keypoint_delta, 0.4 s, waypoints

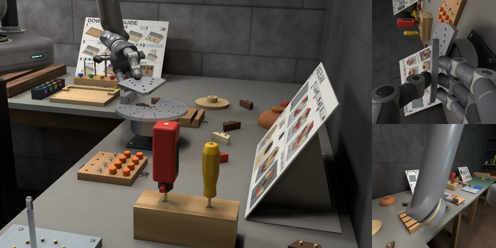R -142 306 1298, 37 32 -87, -4 94 33, 4, tips 0 -14 175, 30 13 178, 0 13 178, -30 13 178. Camera 478, 1 33 95, 100 -3 0

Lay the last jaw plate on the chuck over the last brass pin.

R457556475563449531563443518t500524487i500487495m500486494r500488495
